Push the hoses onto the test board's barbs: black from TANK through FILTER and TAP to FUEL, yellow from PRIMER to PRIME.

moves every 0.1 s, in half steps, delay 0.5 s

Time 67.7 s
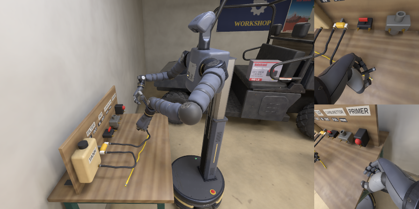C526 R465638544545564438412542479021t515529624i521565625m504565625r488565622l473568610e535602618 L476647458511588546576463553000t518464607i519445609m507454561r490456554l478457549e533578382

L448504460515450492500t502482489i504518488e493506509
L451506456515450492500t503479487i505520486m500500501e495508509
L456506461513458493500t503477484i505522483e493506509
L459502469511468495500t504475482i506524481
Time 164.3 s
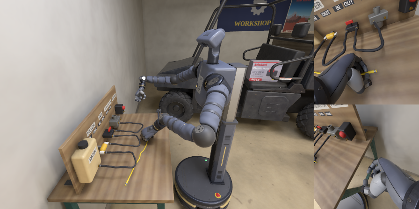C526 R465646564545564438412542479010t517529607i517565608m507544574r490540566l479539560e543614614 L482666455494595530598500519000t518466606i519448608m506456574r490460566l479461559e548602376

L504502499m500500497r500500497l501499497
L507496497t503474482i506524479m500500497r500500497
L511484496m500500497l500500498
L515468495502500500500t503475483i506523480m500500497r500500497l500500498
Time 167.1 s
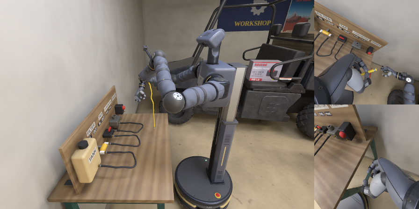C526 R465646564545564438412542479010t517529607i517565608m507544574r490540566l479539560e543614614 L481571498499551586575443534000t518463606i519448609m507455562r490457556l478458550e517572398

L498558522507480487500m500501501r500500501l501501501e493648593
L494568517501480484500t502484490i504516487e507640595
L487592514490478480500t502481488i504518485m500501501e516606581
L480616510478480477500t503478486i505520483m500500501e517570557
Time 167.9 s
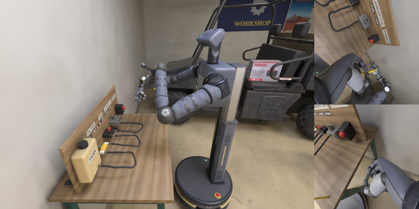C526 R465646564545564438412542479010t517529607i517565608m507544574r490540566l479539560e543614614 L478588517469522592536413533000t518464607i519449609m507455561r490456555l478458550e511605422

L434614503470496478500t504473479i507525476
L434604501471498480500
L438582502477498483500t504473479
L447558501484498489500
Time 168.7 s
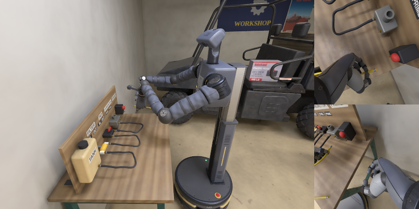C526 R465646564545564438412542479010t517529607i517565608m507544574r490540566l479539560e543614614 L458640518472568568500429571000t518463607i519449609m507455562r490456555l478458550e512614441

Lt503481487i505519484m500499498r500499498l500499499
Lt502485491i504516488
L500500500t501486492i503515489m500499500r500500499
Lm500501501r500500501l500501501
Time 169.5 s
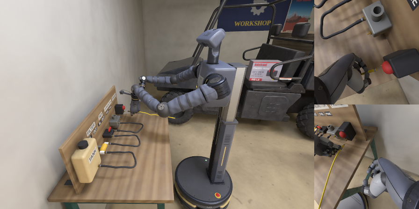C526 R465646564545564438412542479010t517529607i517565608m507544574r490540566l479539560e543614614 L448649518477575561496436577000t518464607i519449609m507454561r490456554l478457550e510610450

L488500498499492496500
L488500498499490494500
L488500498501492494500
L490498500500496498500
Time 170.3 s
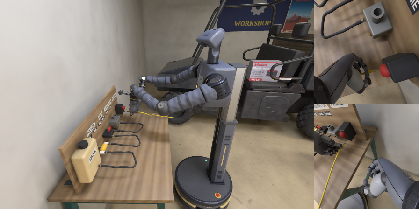C526 R465646564545564438412542479010t517529607i517565608m507544574r490540566l479539560e543614614 L446650518475576560489437577000t518464607i519449609m507455562r490456556l478458551e510608453

L490500500e493484503
L486500499t502483490i504517487e495486505
L482498498t502480487i504519484e494482507
L478498500t503478485i505521482e494478509
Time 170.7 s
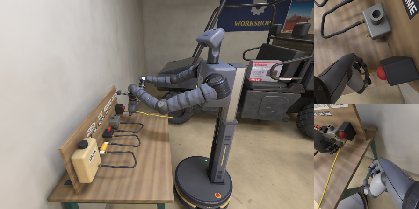C526 R465646564545564438412542479010t517529607i517565608m507544574r490540566l479539560e543614614 L444649518475576560487436576000t518464607i519449609m507455562r490456556l478458550e509607454

L476500499t503475483i506523480e494478511
L472500496t504473480i507525477e493478513
L466500497t504472479i507526475e495476515
L467500500t504473479e496476520
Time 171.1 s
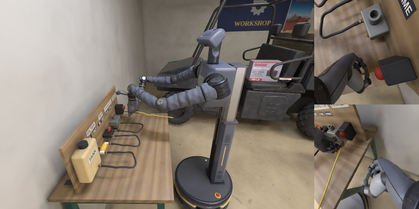C526 R466646564545564438412542479010t517529607i517565608m507544574r490540566l479539560e543614614 L442650518475576560487436576000t518464607i519449609m507455562r490456556l478458550e508604455

L466498497i507527476e496478518
L466500495
hold
Lt505476480
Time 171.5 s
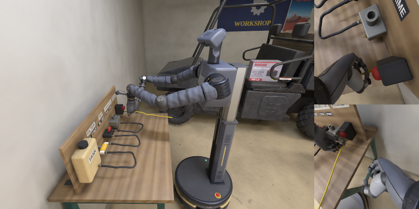C526 R466645564545564438412542479010t517529607i517565608m507544574r490540566l479539560e543614614 L440649518475576559487436576000t518463607i519448609m507455562r490456556l478458550e507600456

hold
hold
L480500496
L492500498e496494489
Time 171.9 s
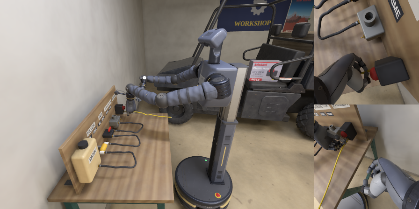C526 R467645564545565438411542479010t517529607i517565608m507544574r490540566l479539560e543614614 L439649519475577560487437576000t517460606i519445608m507455562r490456556l478458550e507598457

L498500498
L502500498
L502500498
L502500500t506476481i507527478m500500501
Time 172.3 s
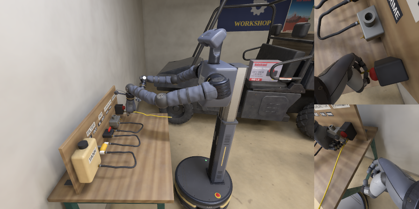C526 R467645564545565438411542479010t517529607i517565608m507544574r490540566l479539560e543614614 L439649518475576560487436576000t515460606i519445609m507455562r490456556l478458550e507598457

Lt505483487i505521484m500501503r500502502l500501501
L500500500t503497496i501504495m500502507r500501504l501502505
Lt502509500i499491499m500501507r500503509l501502508
Lt502511501i499488499r500501505l501502507
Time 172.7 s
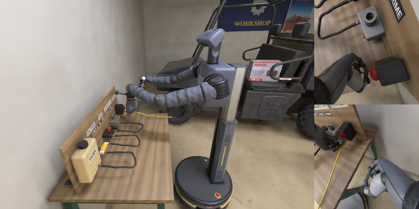C526 R465646564545564438412542479010t517529607i517565608m507544574r490540566l479539560e543614614 L440649518474576560487436576000t516460606i519445609m507455562r490456556l478458550e506598454

Lt501512502i498487500m500500503
Lt500506501i499494501m500500502r500500502l500500502
Lt500501500i500499501m500500504
hold
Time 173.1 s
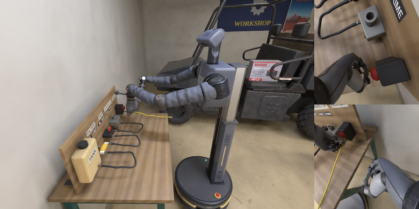C526 R465646564545564438412542479010t517529607i517565608m507544574r490540566l479539560e543614614 L440649518475576559487436576000t516461606i519446608m507456565r490458557l478459552e506598454

L498500500i500502500r500500502
hold
Lr500501501
hold
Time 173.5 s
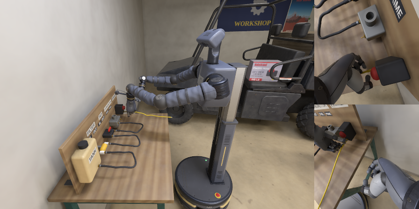C526 R465646564545564438412542479010t517529607i517565608m507544574r490540566l479539560e543614614 L440649519475576560487436576013t518473607i517433607m507457571r490459563l479461559e506598454

hold
R507496493502494502500 L503494496
R517492487503488505500 L506486489
R532490474507478507500 L509476473500504502500
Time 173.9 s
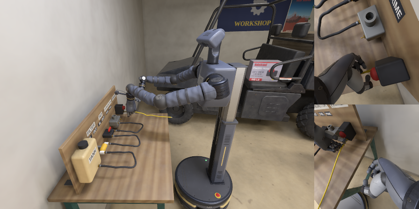C526 R465646564545564438412542479010t517529607i517565608m507544574r490540566l479539560e543614614 L440649518475576560487436576011t518472607i517435608m507457574r490460566l478461559e506598455

R547486461508466512500 L515468458499508504500
R561486449509456516500 L517466434497516505500
R571488441510452520500 L518468410496526509500
R576496436508450522500 L518474391496534511500e517498375
R579504434506448522500 L518478381495538513500e529494369
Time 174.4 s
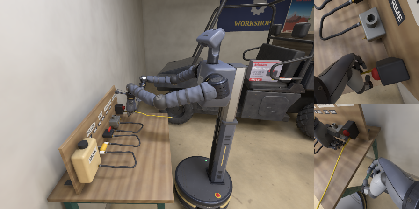C526 R468645562547566442412540474010t517529607i517565608m507544574r490540566l479539560e544614614 L440647517475576560487436576011t518472607i517435608m507457574r490460566l478461559e506598453

R579512434504448521500 L519482377497540514500e540494371
R578516436502450521500 L518484379499540514500e552494376
R575522440500450522500 L518486379499538514500
R573524441498450522500 L516486379501538515500
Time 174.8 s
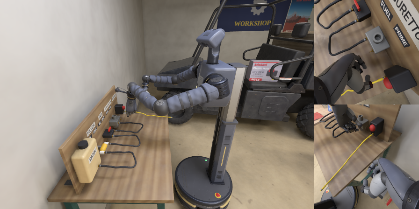C526 R482643552553577464420532449010t517529607i517565608m507544574r490540566l479539560e546615615 L444640501479576561503438578011t518472607i517435608m507457574r490460566l478461559e506599436

R570528445496450522500 L516486379503538515500
R564530448494450521500 L517490377503540515500
R557530452490448520500 L516492379505540515500e581482421
R551530459488450520500 L516494379505540515500e579480432
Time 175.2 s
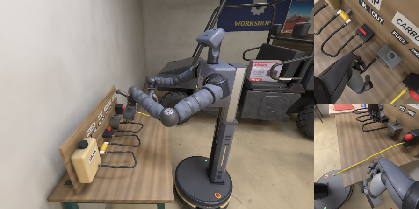C526 R499646538549586487441522423010t517529607i517565608m507544574r490540566l479539560e548618614 L449636475489576564532441574011t518472607i517435608m507457574r490460566l478461559e515597408

R543528468489456516500 L516496379507544516500e570482447
R531522476491462514500 L516500383509546514500
R519516486492474509500 L515504387513548515500
R510510492495484505500 L514508393515550515500
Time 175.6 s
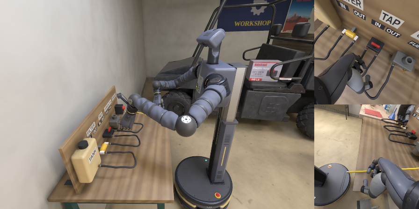C526 R513653527536593500472511405010t517529607i517565608m507544574r490540566l479539560e549623611 L453634448500574567559445560011t518472607i517435608m507457574r490460566l478461559e531596386

L510510410513548515500
L508512430512544511500
R500500502 L507512456509532508500
L505508476505520505500
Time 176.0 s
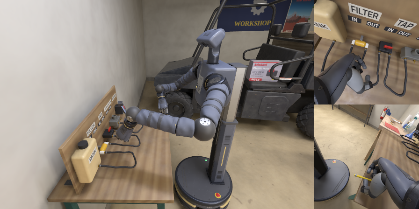C526 R521659521524597502502502400010t517529607i517565608m507544574r490540566l479539560e550627608 L457633422515570570580450534011t518472607i517435608m507457574r490460566l478461559e546592374

L502504490502510502500
hold
hold
hold
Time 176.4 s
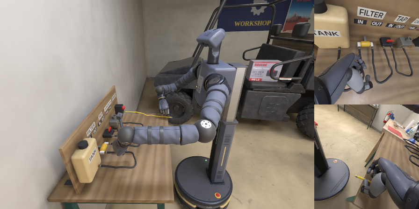C526 R522659520522597502507500400010t517529607i517565608m507544574r490540566l479539560e550628607 L459635404531565569590456500011t518472607i517435608m507457574r490460566l478461559e547594374

R500506500
R502514500
R504524501
R504528501500502500500
R502526500
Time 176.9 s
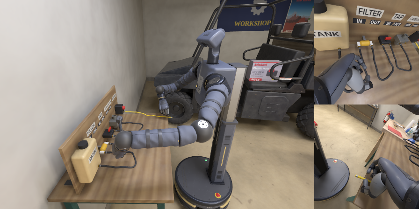C526 R522659520522597502507500400010t517529607i517565608m507544574r490540566l479539560e550628607 L460636402535564568590458494011t518472607i517435608m507457574r490460566l478461559e544595376

R502522500t500504499i500496500
R502516500t500505499i501495500
R502510500t500504500
R500508500i500495500 L500500500
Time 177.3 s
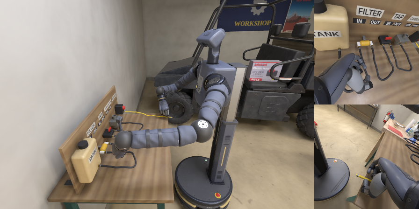C526 R522662520523597502507500400010t517529607i517565608m507544574r490540566l479539560e551629607 L460636402535564568590458494011t518472607i517435608m507457574r490460566l478461559e544595376

Ri500495500
Rt499502501
Rt499503501i501495500
Rt498503501i500495500 L500500500
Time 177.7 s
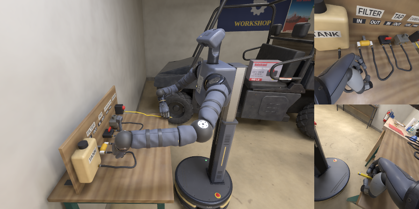C526 R522667520523597501506500400006t518532606i518562608m507544574r490540566l479539560e553630607 L460636402535564568590458494011t518472607i517435608m507457574r490460566l478461559e544595376

Rt498504500i501495500
Rt499505497i501495497r500500499l500500499
Rt500516490i503485489m500500497r500500497l500500498
Rt502525482i506478481l500500497
